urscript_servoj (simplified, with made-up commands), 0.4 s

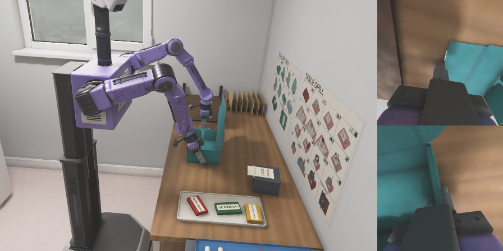R joints 114 -9 32 97 -99 -42 128, 520 -12 23, 50 -1 -87, 3 -100 3, 14. L joints 118 25 0 86 -14 -38 10, 514 392 12, -1 1 -100, 4 -100 -1, 0. Torso joints 792. Base. Camera 497 -1323 835, -4 90 -43, 100 7 6
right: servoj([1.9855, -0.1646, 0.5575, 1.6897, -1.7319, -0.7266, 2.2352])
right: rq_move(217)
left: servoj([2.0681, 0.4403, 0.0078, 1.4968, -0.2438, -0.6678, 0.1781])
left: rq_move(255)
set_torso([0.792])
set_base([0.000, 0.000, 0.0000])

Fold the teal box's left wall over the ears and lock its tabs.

right: servoj([1.9641, -0.1969, 0.5399, 1.6758, -1.7756, -0.7618, 2.3005])
right: rq_move(240)
left: servoj([2.1508, 0.5339, 0.0599, 1.5219, -0.2182, -0.7690, 0.1635])
set_torso([0.791])
